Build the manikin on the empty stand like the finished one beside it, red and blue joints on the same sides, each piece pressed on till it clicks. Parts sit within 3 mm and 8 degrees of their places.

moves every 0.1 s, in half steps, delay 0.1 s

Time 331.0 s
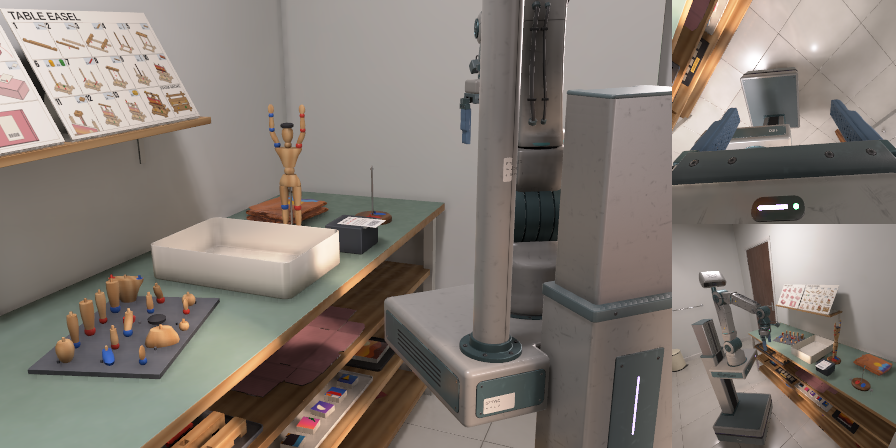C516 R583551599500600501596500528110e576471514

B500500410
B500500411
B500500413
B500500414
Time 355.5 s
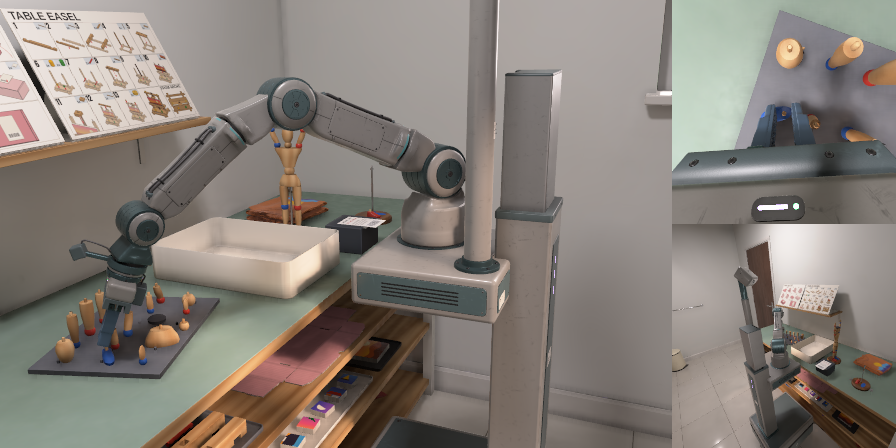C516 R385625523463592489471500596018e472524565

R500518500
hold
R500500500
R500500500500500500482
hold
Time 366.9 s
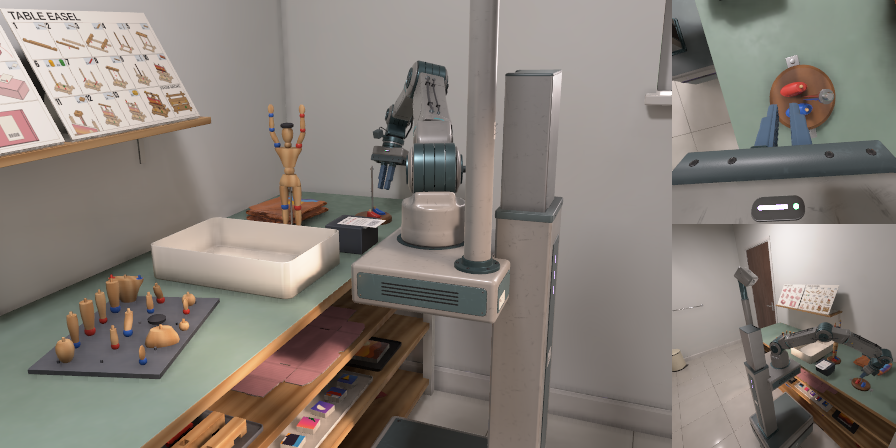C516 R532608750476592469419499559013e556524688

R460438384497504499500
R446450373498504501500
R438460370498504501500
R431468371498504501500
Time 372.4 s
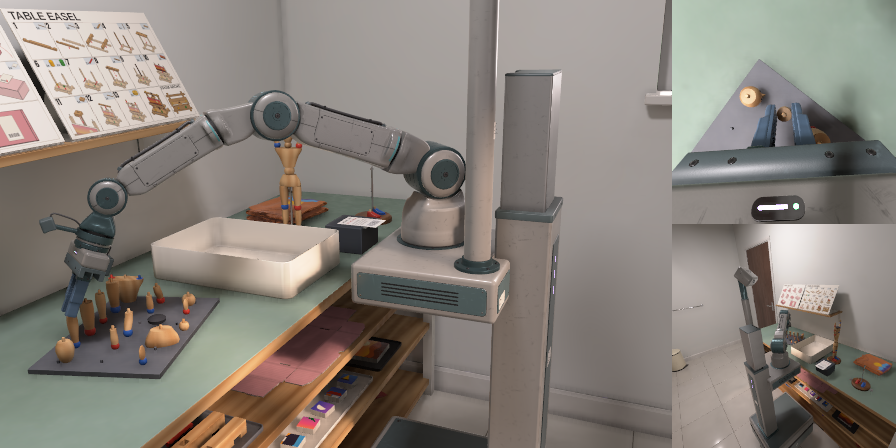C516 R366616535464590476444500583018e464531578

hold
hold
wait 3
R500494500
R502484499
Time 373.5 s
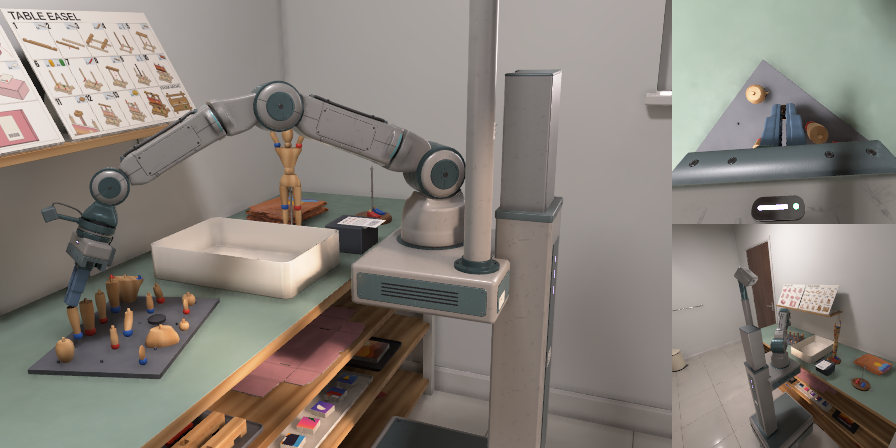C516 R368609535464590476444500583005e466525579

R586434563
R597440582
R605448594499498498500
R604458601499496498500
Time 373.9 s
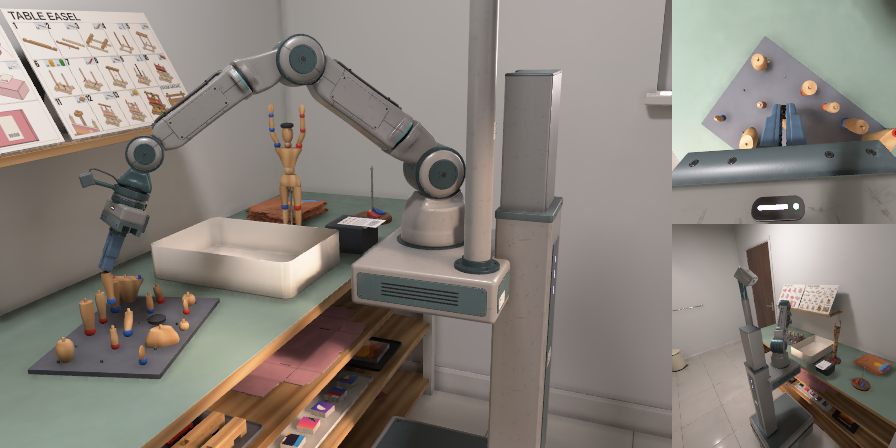C516 R385596547463590476444499583005e479502588

R604468605e584426568
R603474608499496498500e586436563
R601478609499496498500e586446563
R598480613500494500500
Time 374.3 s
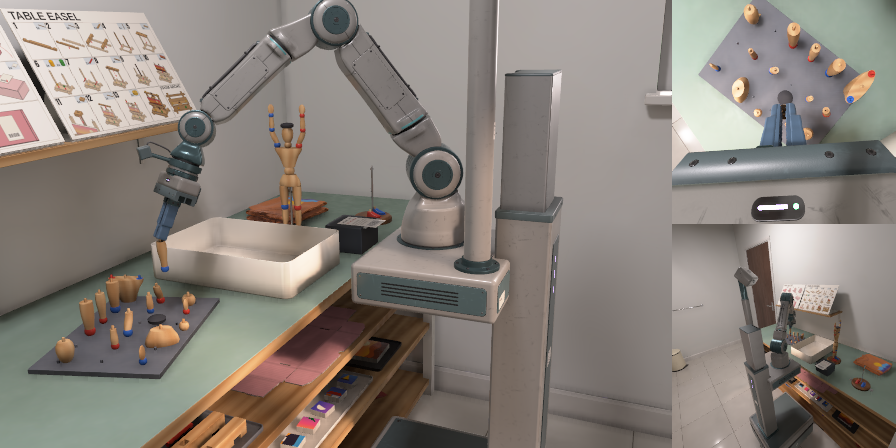C516 R407588568464590474442500581005e497486603

R598484613
R598488613501494497500
R597490613499494498500
R596492616499494498500
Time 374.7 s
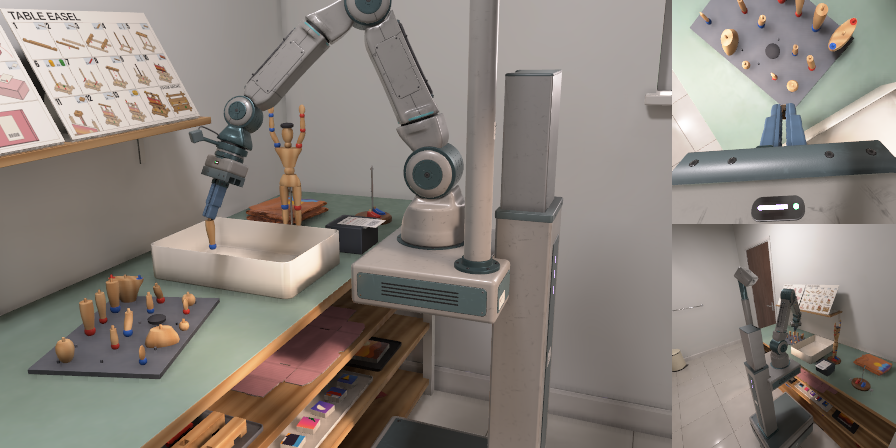C516 R427585592465590474439499579005e516477614

R594494617500494500500
R594496617500494500500
R592498618499494498500
R591498620499494498500
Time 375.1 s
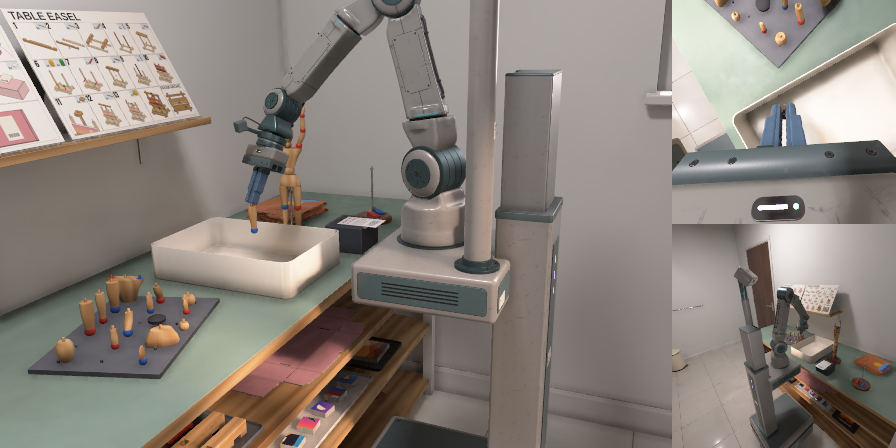C516 R448584616466590472436500577005e531473615

R591500620500494500500
R591502620
R589504621500496500500
R588506624500494500500
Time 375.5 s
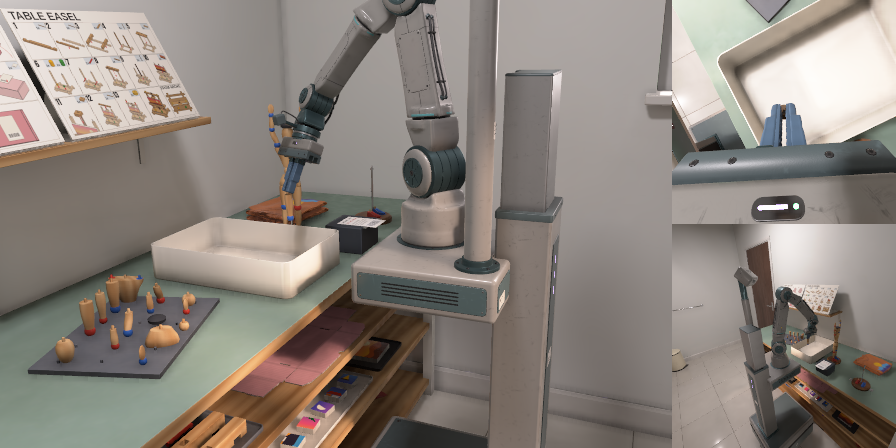C516 R467584640467590471433500575005e537472617

R587508625500494500500
R587508625501494497500
R587510627501494497500
R586512628500494500500
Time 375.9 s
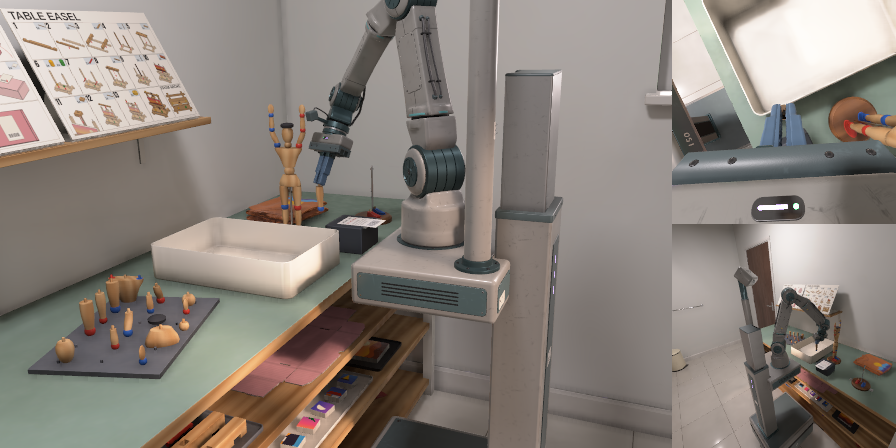C516 R486585665468590469430500572005e538474627

R585514626500496500500
R582514625500496500500
R580514626502496499500
R579518628502496499500
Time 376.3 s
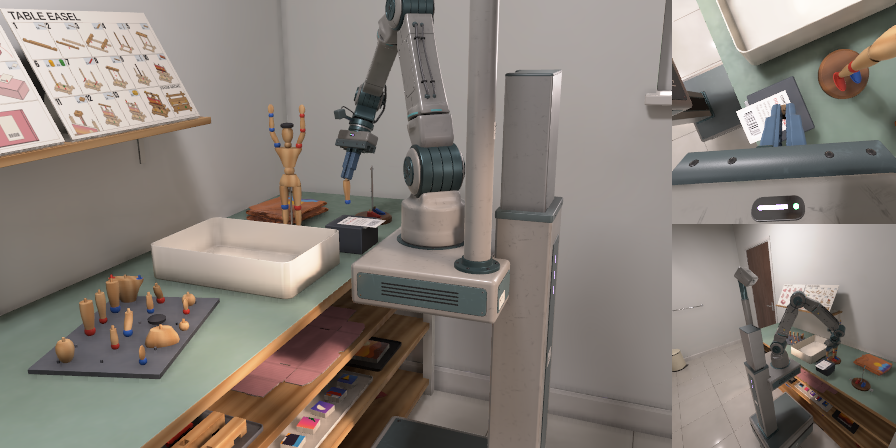C516 R503588691470590468428500569005e540481644

R575520628502496499500
R573522629500496500500
R569524629
R563528632501498502500
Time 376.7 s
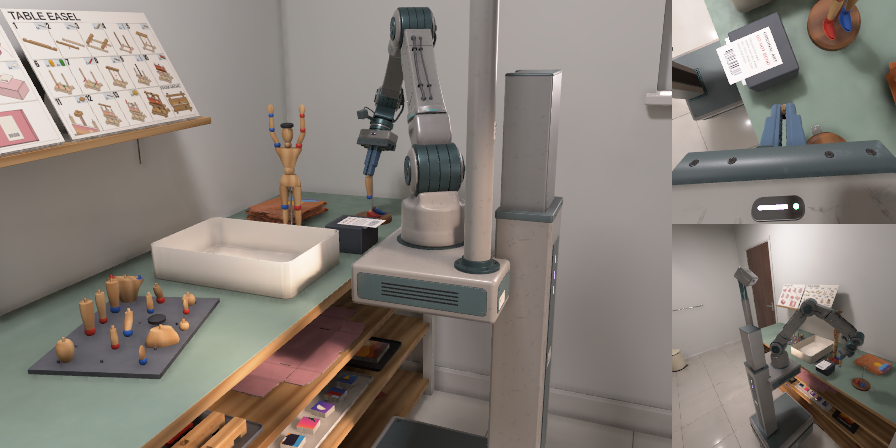C516 R520591718471590467426501567005e544493664

R551532629503498501500
R538536621
R516536603
R495534582500500500500
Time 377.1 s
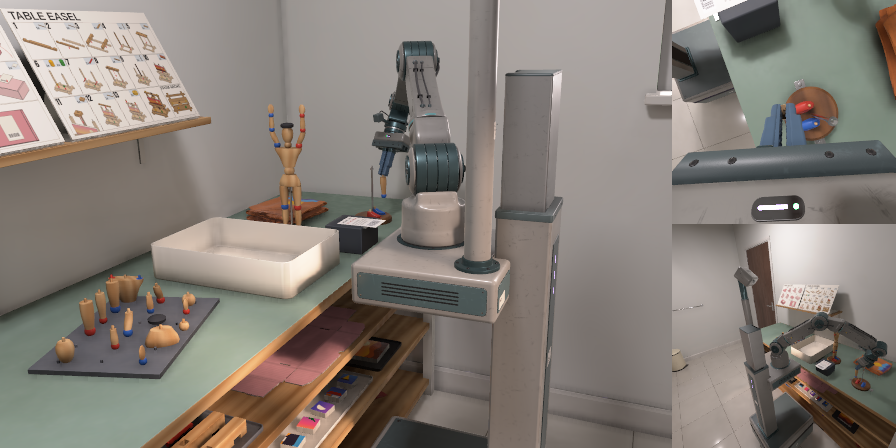C516 R531598745471590467425500566005e549513683

R473532555
R460528532
R464518513
R475510503
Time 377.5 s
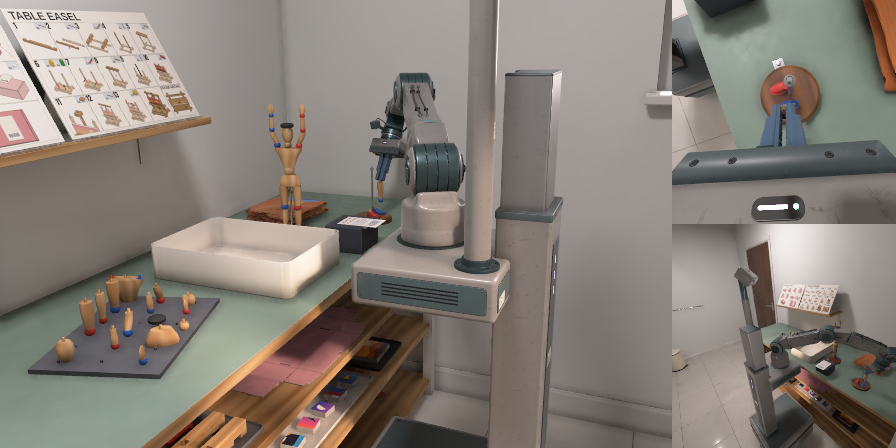C516 R528604758472590466425501566005e547532692

R487504500
hold
hold
R500500500
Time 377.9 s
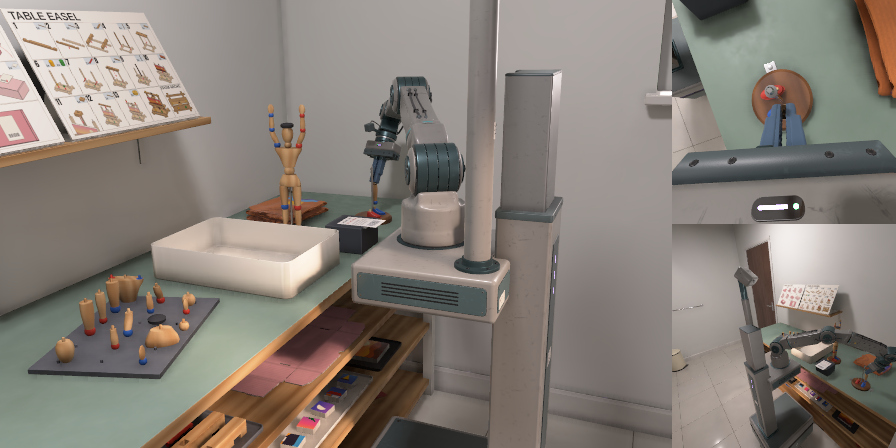C516 R525606758471590467425500566005e546533692

hold
R502502499497500504500
R504504498495500507500
R502508499495500507500
R499510498
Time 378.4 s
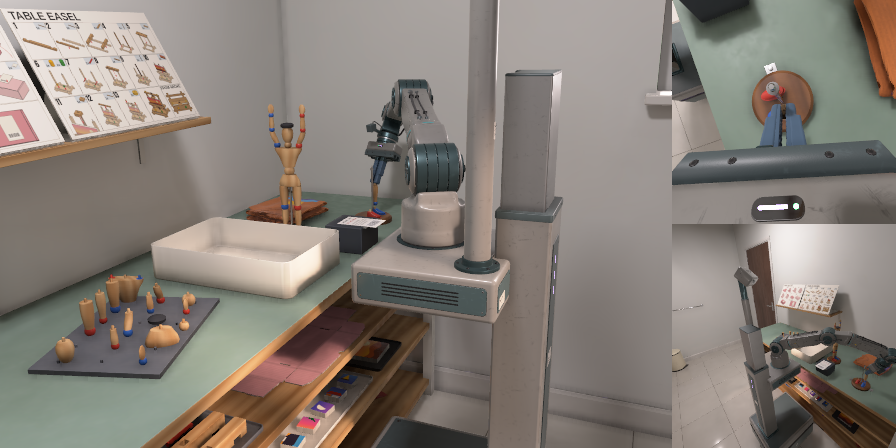C516 R525606758469588465425500566005e547535693

R497514499
R500516500
R500520500
R500522500
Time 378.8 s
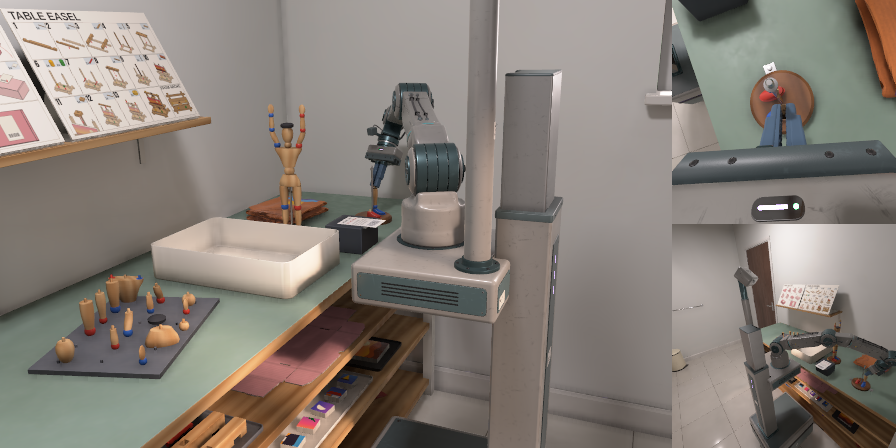C516 R525609758468588464425499566005e547537694

R500524500
hold
R500512500
R500502500
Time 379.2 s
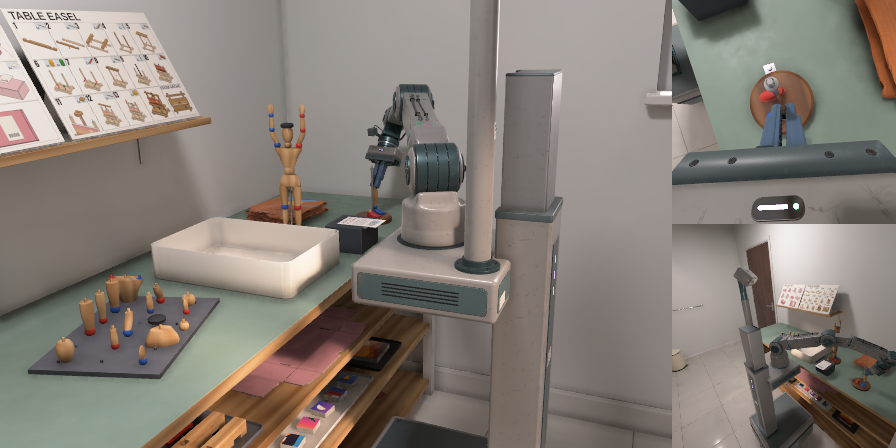C516 R525609758467587464425499566005e547538694

hold
R500500500
hold
hold
R500500500502500499510
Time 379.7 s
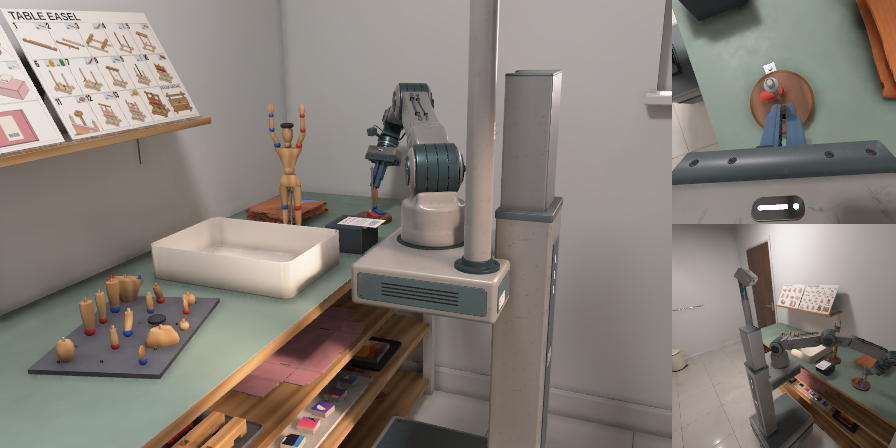C516 R525609758468588464425499566005e547537694

R500500500502500499508
R500500500500500500500
hold
R503496501
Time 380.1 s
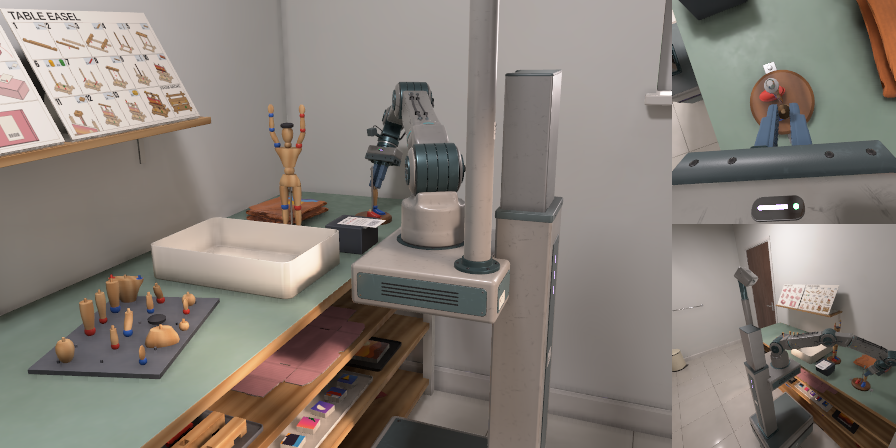C516 R525610758468588464425499566013e547537694

R507492501
R520486495
R538482486
R543476468e513444481
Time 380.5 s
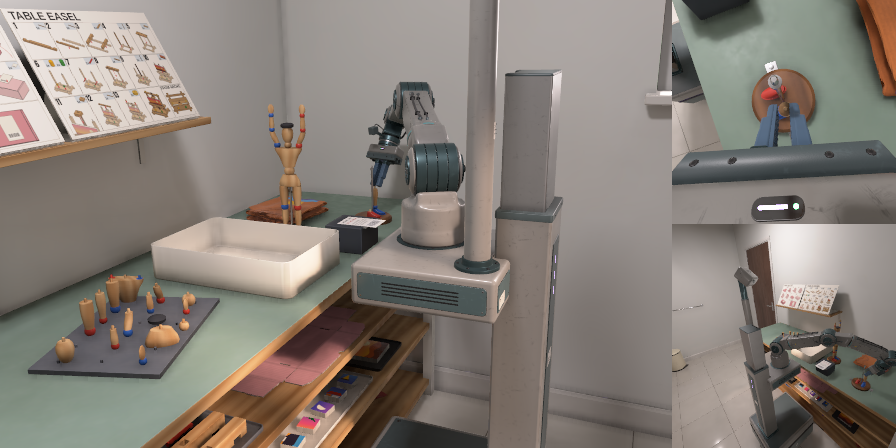C516 R527608758468588464425499566013e548536693

R535474448e510418464
R515474420500502500500
R496474395502504499500
R475478379501506497500
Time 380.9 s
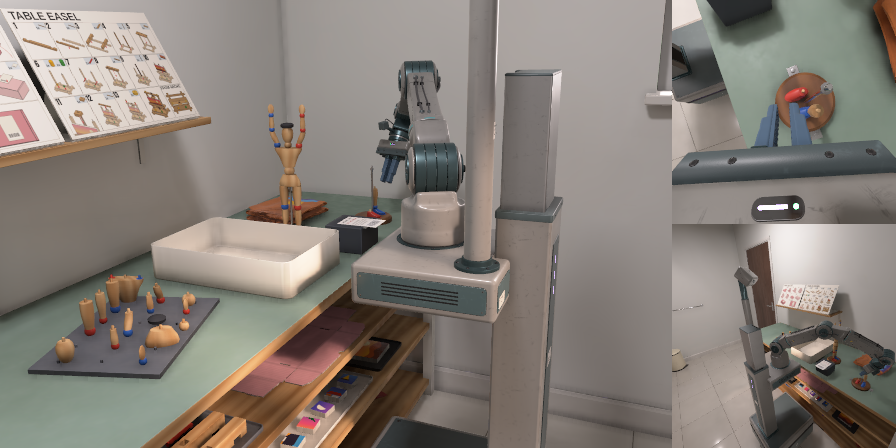C516 R534603747468588465425499566013e551520686

R458482371501508497500
R447486370501512497500
R439488372501514497500
R431490375501516497500
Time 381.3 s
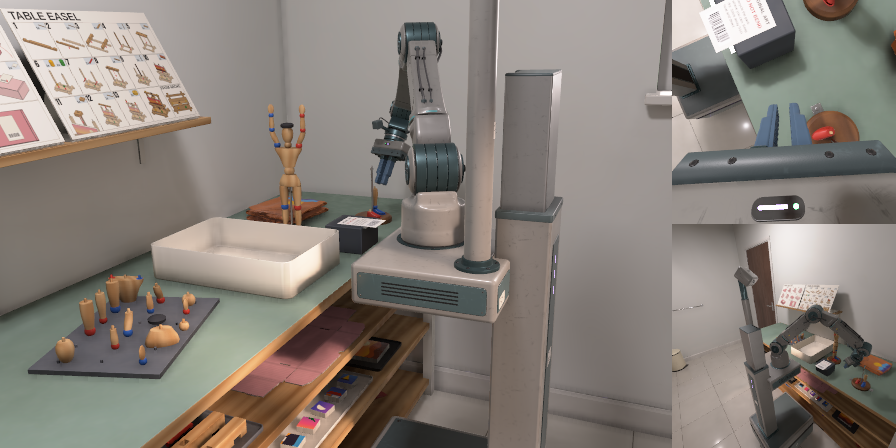C516 R526599722466589468429498571013e548497669

R426494378501518497500
R423496382502520495500
R421496382502520495500
R418496384502520495500
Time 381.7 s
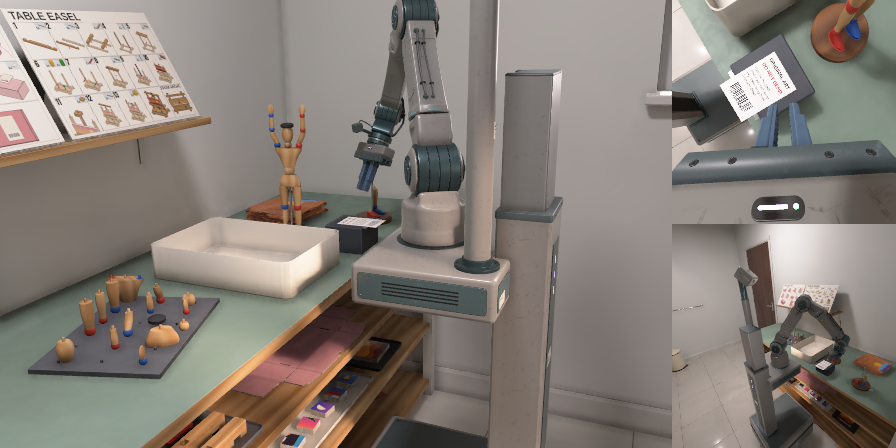C516 R511598696465590475439499579013e543483650

R417498387500520496500
R414498390500520496505
R413498393502522495500
R411500394502522495500
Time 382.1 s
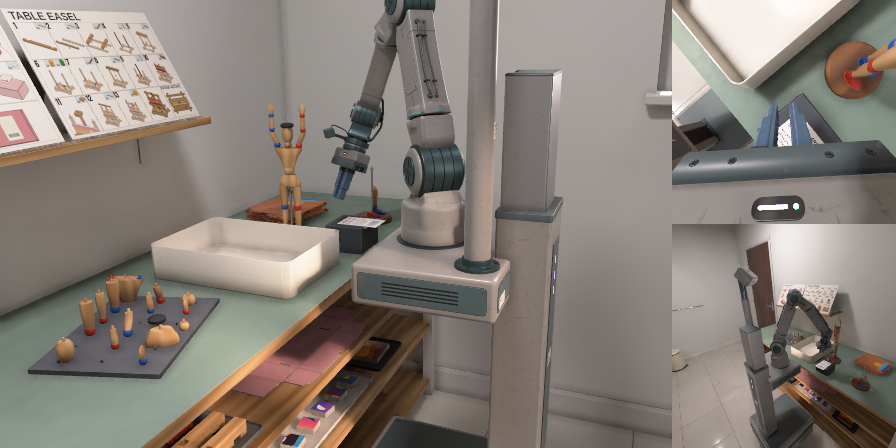C516 R493598672465592481452500588018e539476634

R409502393503520496500
R406502396500520496500
R407502398500522496500
R404502402500522496500
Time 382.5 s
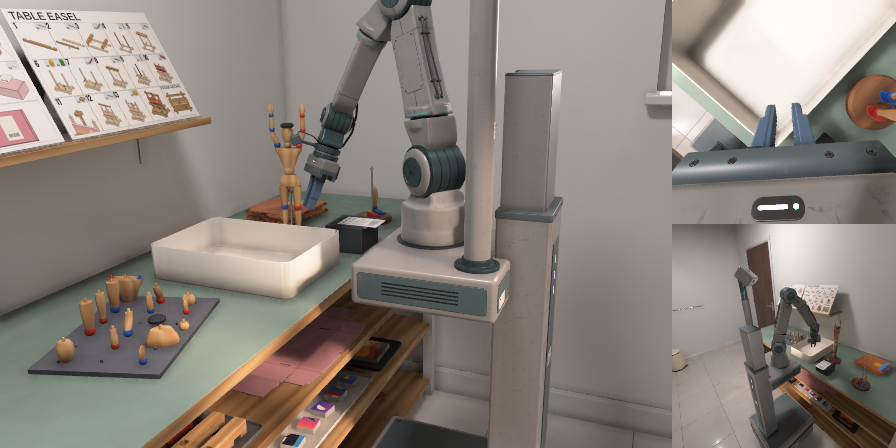C516 R474598650466593488466500594018e534474622

R405504404500520496500
R404504406500520496500
R408504409500520496500
R406504410500520496500e433516468
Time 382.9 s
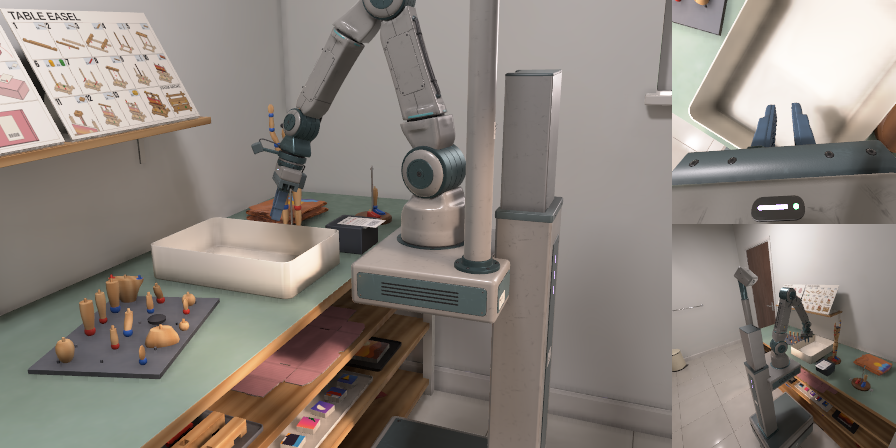C516 R453599630468594494480500598018e525475617

R402506407500522496500e427522459
R398508407500522496500e421528447
R395510406500522496500e421536436
R394510409500522496500e420542434
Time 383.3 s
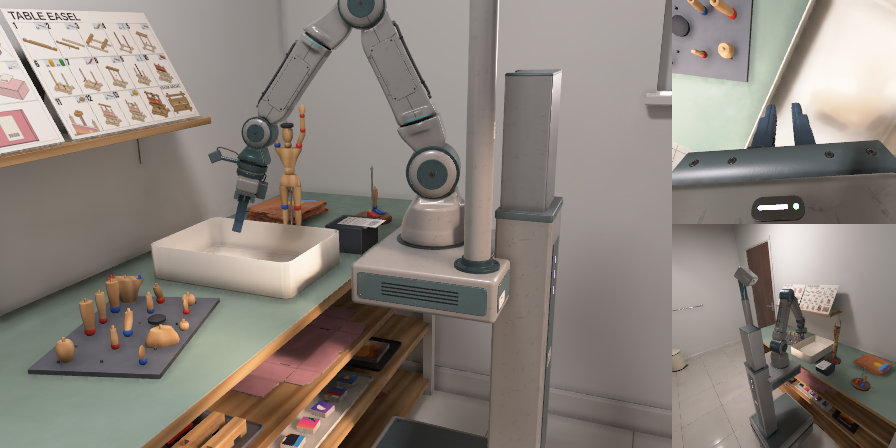C516 R433600611471596498495500600018e509479608

R392510410500520496500
R391512411501518497500
R390514413499516498500
R389516416499512498500
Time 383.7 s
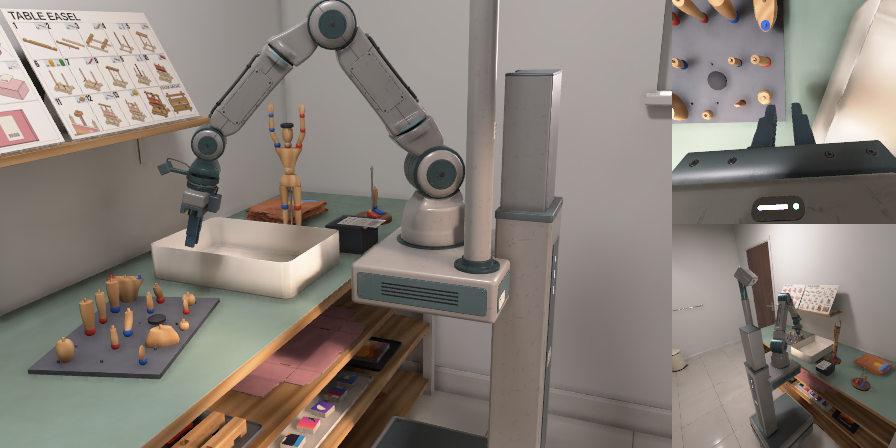C516 R410602592474597503509500600018e492489594

R388516419499510498500
R391520421500508500500
R399522429498506501500
R412522440
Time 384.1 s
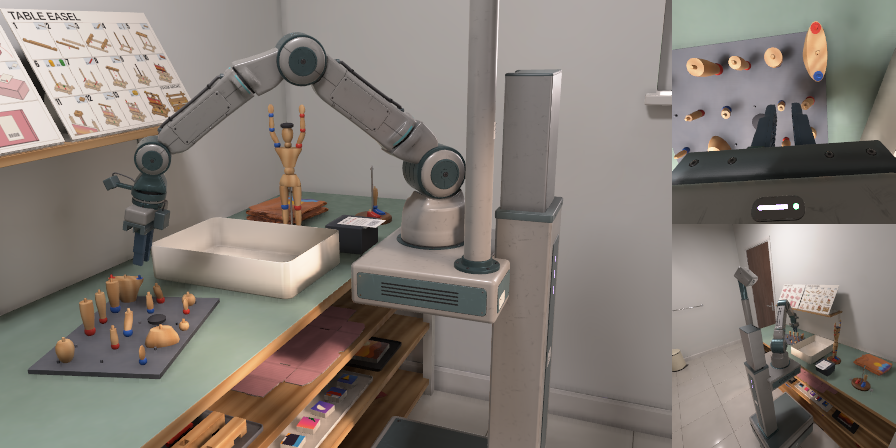C516 R387606575476597505517499598018e477507583

R428524457
R447524468
R469520482
R485514492
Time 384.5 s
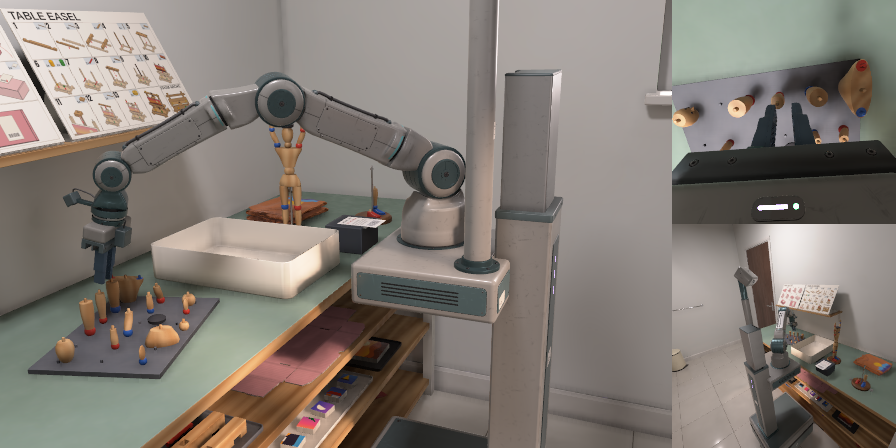C516 R371611564477597505519500598018e466525578

R495508498
R498502501500500500500
hold
hold
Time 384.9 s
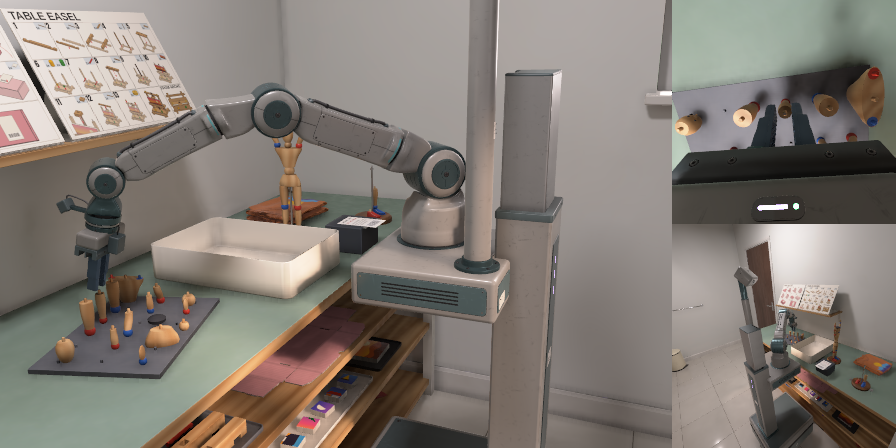C516 R369613563476597504519500598018e465528578

R503510501
R503518501
R503516501
R500506500500500500482
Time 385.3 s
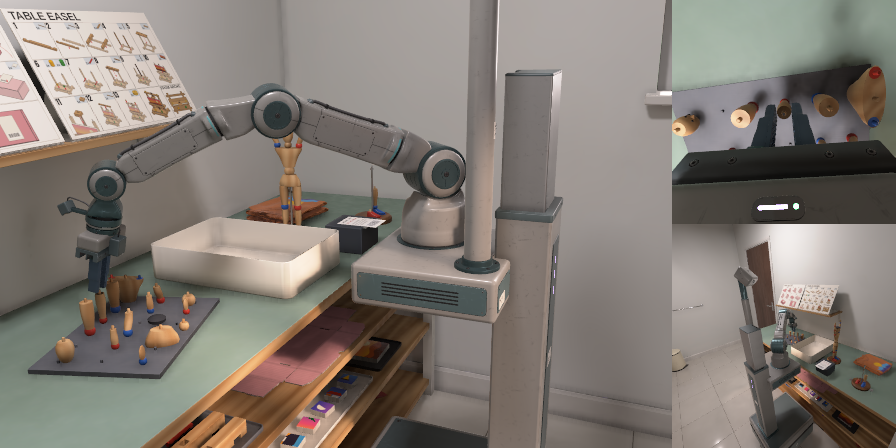C516 R370615563476597504519500598018e465529578

R500502500
hold
hold
R501500502
R501492502
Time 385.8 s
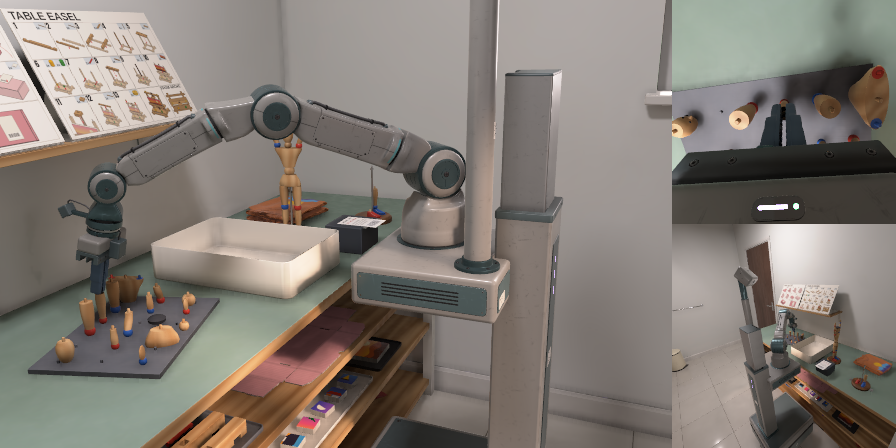C516 R370616563476597504519500598005e464529578

R501482502
R504462505
R514446511
R533430526500502500500
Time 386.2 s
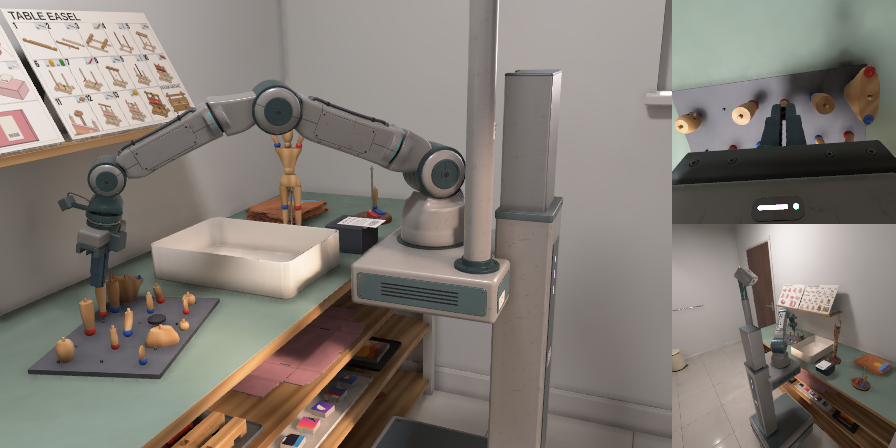C516 R370610564476597504519500598005e465527578

R553424546500504500500
R573424565500506500500
R589428579500510500500
R598436588501516497500
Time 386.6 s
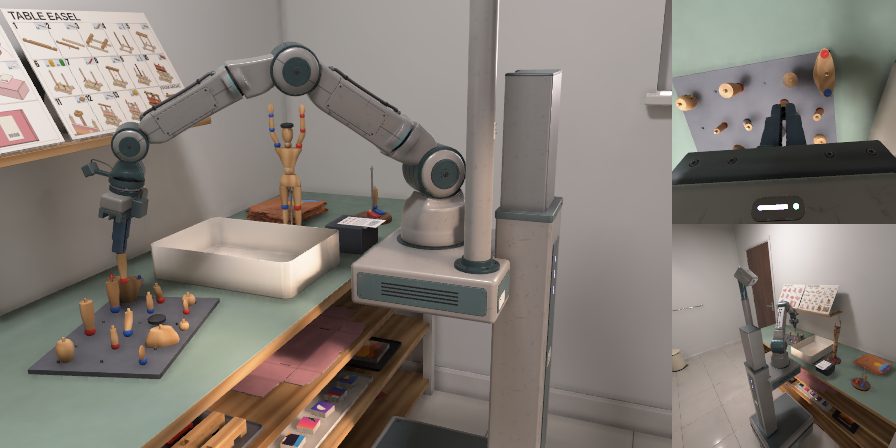C516 R382595574476597505522500598005e475509583

R601444591501518497500
R602454593501522497500
R604458597500526500500
R605462598500530500500
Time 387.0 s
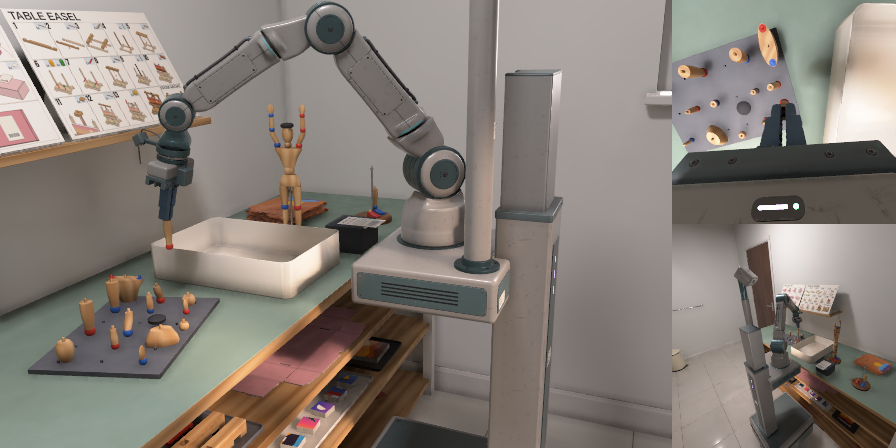C516 R404584593477597508535500594005e493490590

R606466600501532497500
R604470601501534497500
R604472601502536499500
R605476603502536499500
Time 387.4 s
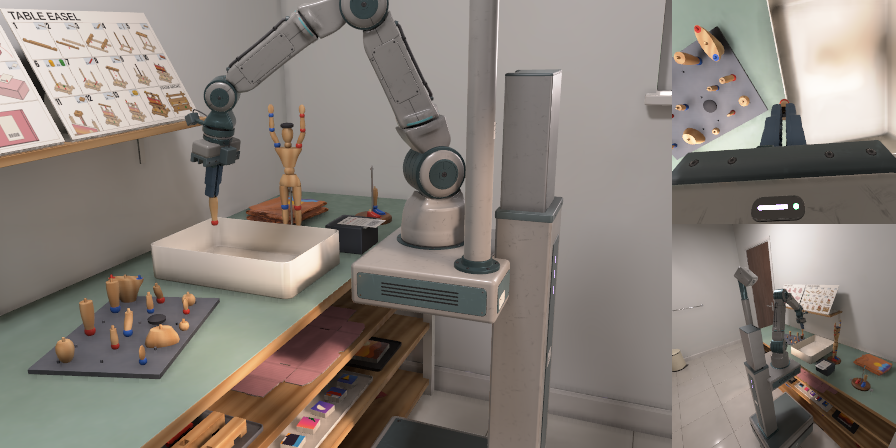C516 R426577614479597513556501583005e512478597

R605478603501534497500
R604482605499534498500
R603484608500534500500
R602488606502534499500
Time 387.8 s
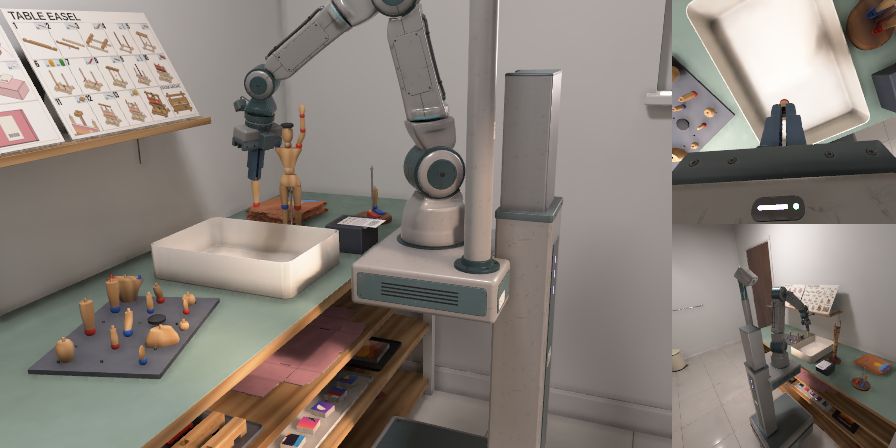C516 R448573635483597517575501567005e529473603

R600490607502534499500
R600492607501534497500
R601494609499534498500
R599500610500534500500
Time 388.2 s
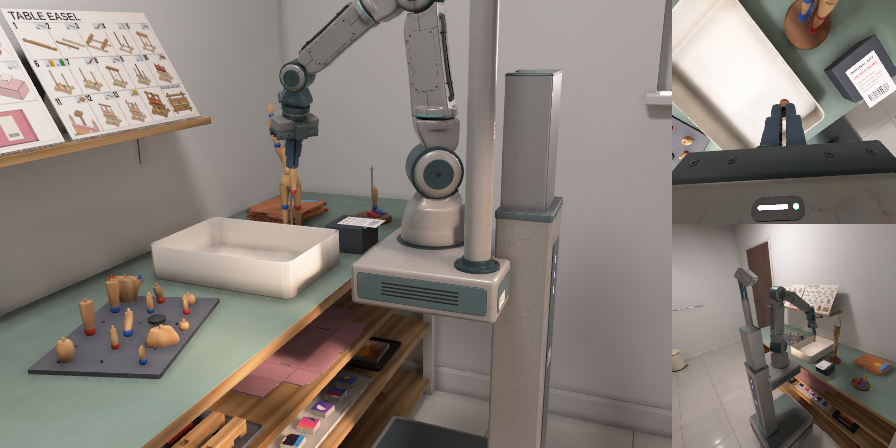C516 R470571658489597521588500547005e542471607

R596502612502534499500
R594506612502534499500
R592510613502534499500
R590514614502534499500
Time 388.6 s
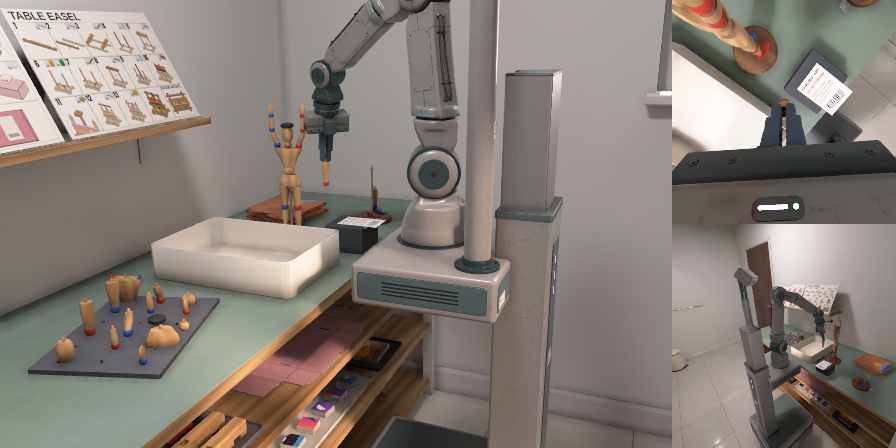C516 R490572681494597523597501524005e544471610

R588518615502534499500
R584526619502532499500e412520549
R579532622502530499500
R570540622502526499500
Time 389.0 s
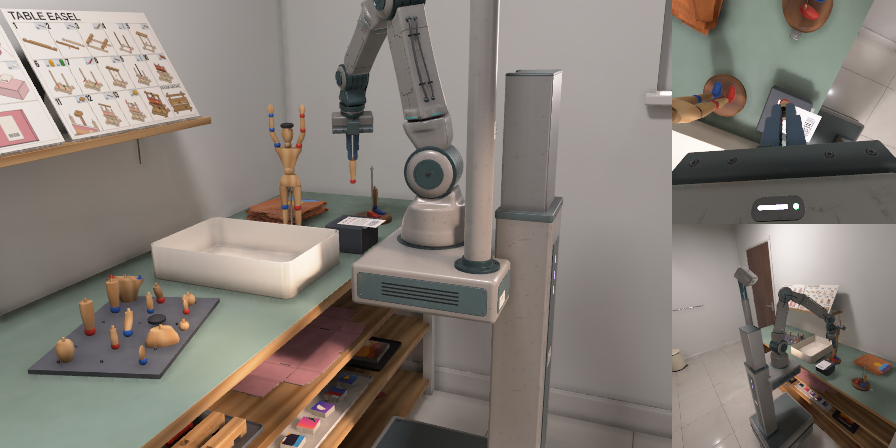C516 R509577705500597524600500500005e531473617

R565550622500522500500
R552562622500516500500
R537570618500512500500
R518576602502508499500
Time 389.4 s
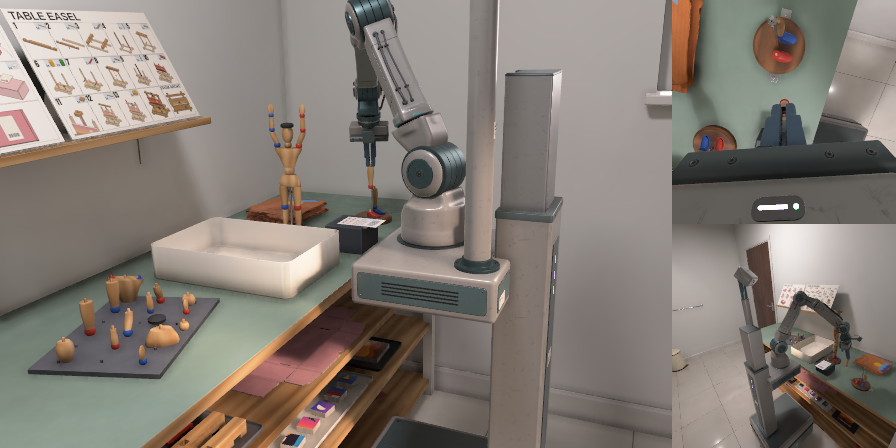C516 R522588730504597523599500485005e517483638

R501576586503506501500
R488566563
R484552545
R484536527
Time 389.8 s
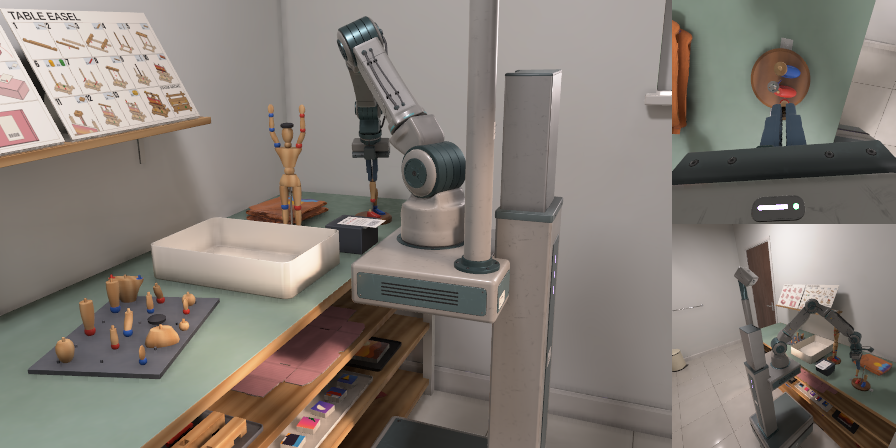C516 R523602747505597523598500481005e512497658

R487522515
R492510506500500500500
hold
hold
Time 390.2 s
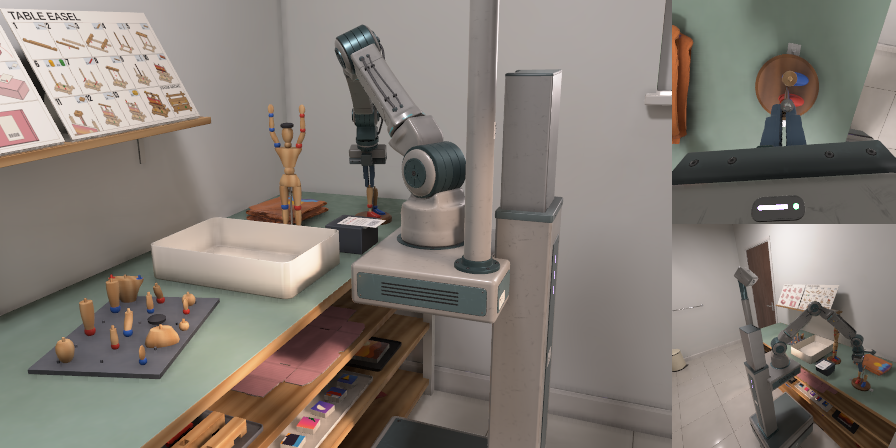C516 R521606750505597524598500481005e510502662

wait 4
R501500497
hold
hold
hold
R500502504
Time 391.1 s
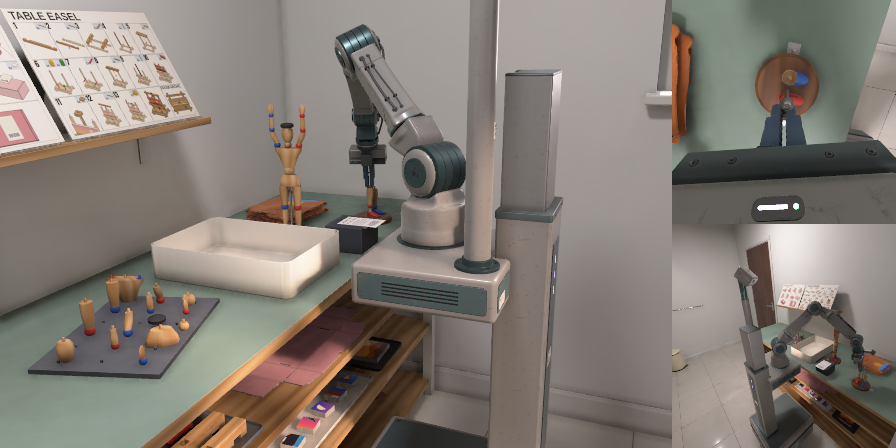C516 R521606749505597524598500481005e510502662

R501506506499500498500
R502508504
R501510502
R500512500
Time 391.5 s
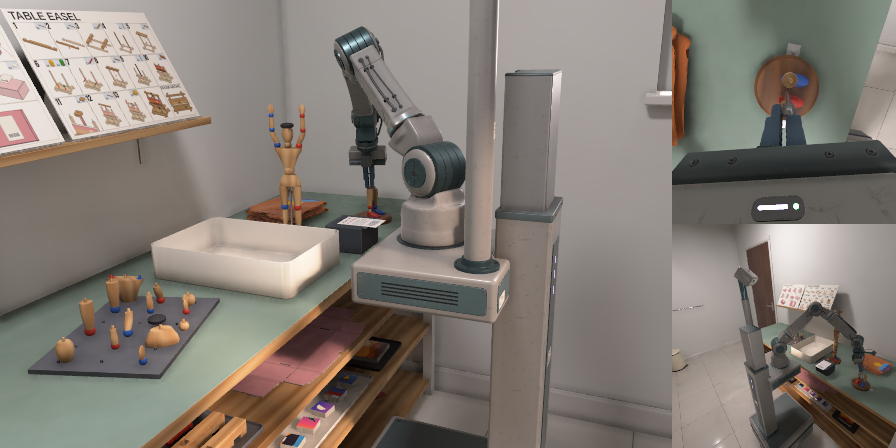C516 R521608750505597523598499481005e510503663

R500516500
R500522500
R500524500
R499526498
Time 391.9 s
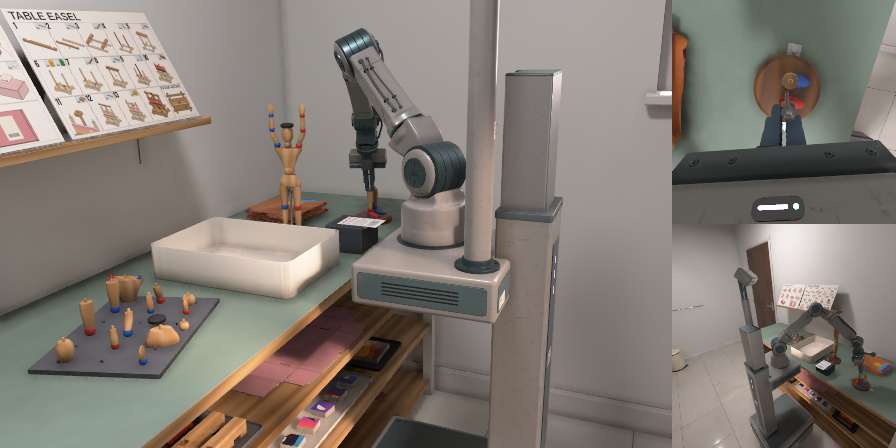C516 R521610750505597524598499481005e510504664

R499522498
R499512498
R500502500
hold
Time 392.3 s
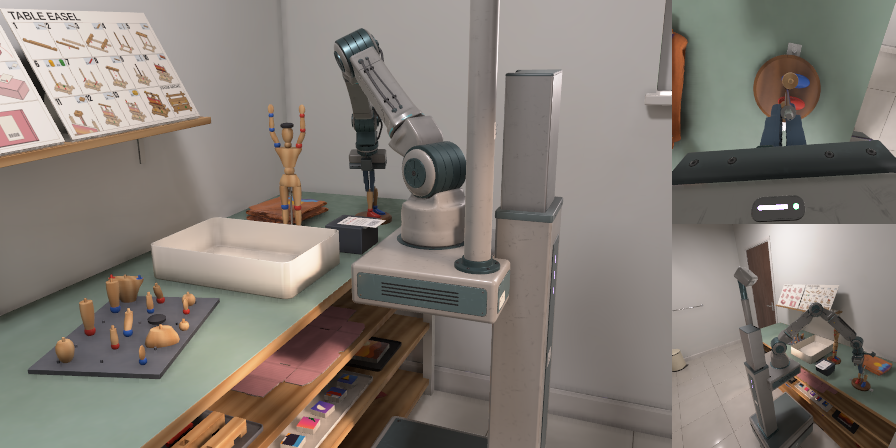C516 R521610750505597524598499481005e510504664

R500500500
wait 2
R500500500498500501510
R500500500498500501508
hold
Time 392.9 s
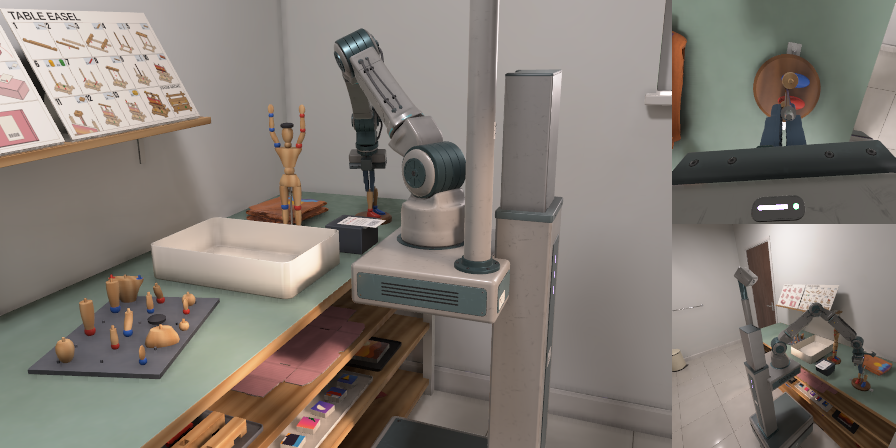C516 R521610750505597523598499481014e510504664

hold
R501498497
R504492494
R507484481
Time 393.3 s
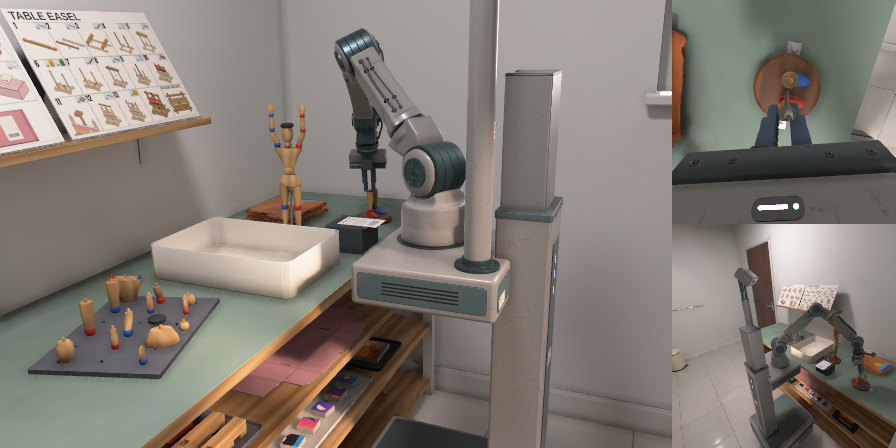C516 R521610750505597523598499481013e510504664

R509478463
R504476438502498499500
R494474419
R480474399500494500500
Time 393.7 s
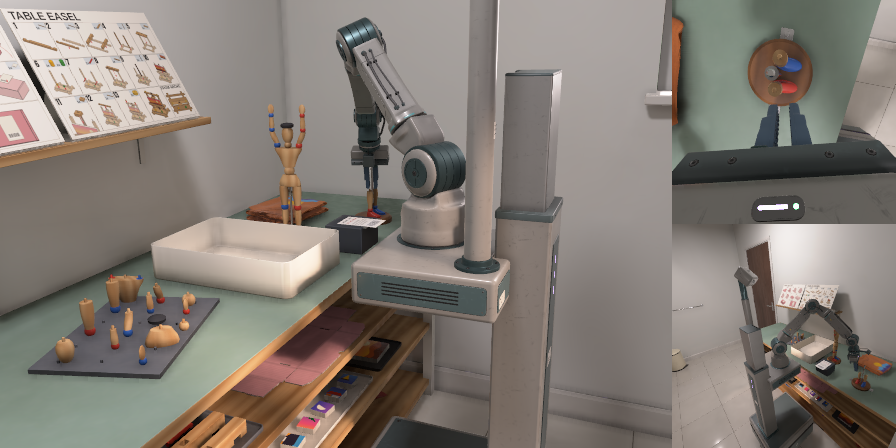C516 R522605740505597524598499482013e511498658

R467476385497490499500e499446410
R456480377497486499500
R447484375500482500500
R439486378500478500500
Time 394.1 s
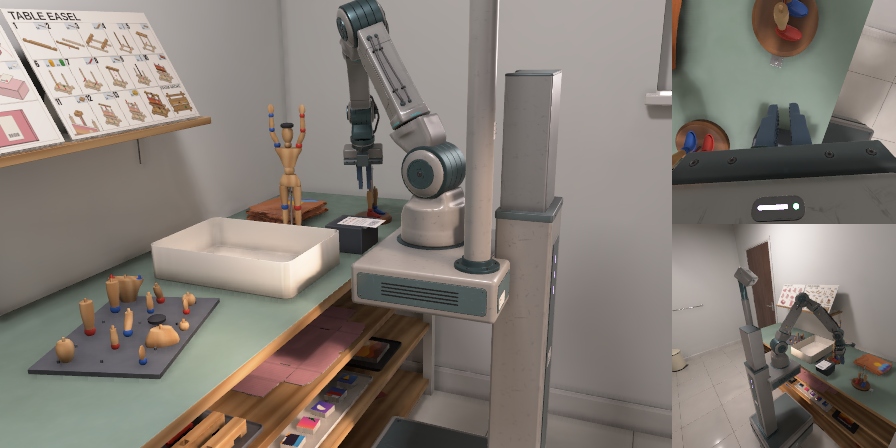C516 R514601716503597524599499490013e512486640

R433488379500472500500
R428490382499468498500
R426492383497466499500
R421494387498466501500
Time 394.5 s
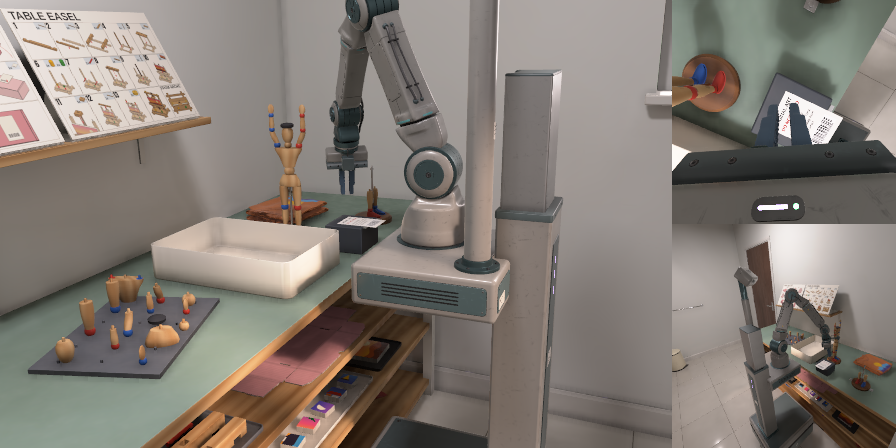C516 R500598691498597524599499511013e517478621

R419496390500464500500
R416496389500464500506
R412496391498464501500
R411498392498464501500
